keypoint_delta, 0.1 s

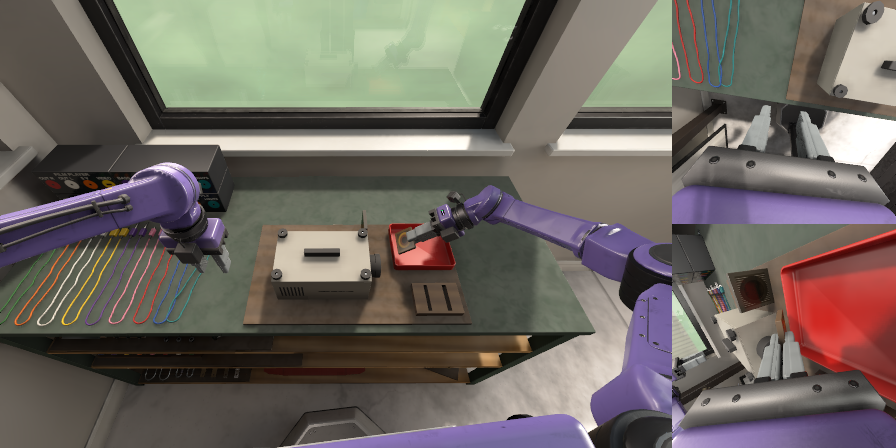R 212 637 458, -77 64 0, 64 77 1, 7. L -251 508 297, 0 100 0, 100 0 -1, 38. Base. Head -6 52. Camera 727, 0 78 62, 100 0 0

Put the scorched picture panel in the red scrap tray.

R500510500503503500497496500 L500500500500500500500500500
